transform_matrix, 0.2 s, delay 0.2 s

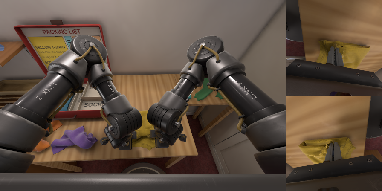R 323 -66 38, 24 12 -96, -97 -2 -25, 3. L 315 66 37, 25 -10 -96, 97 5 25, 3. Base. Head 0 52. Camera 125 1 625, 62 0 -79, 0 -100 0
right matrix: 0.048 -0.969 0.244 0.323 -0.992 -0.019 0.122 -0.066 -0.113 -0.248 -0.962 0.038; gripper: 0.003
left matrix: -0.019 0.967 0.254 0.315 0.994 0.046 -0.104 0.066 -0.112 0.251 -0.962 0.037; gripper: 0.003
base: 0.000 0.000 0.000
head: 0.002 0.906

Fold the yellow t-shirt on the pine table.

right matrix: 0.048 -0.969 0.244 0.323 -0.992 -0.019 0.122 -0.075 -0.114 -0.248 -0.962 0.034; gripper: 0.000
left matrix: -0.019 0.967 0.253 0.314 0.994 0.047 -0.103 0.068 -0.112 0.250 -0.962 0.034; gripper: 0.005
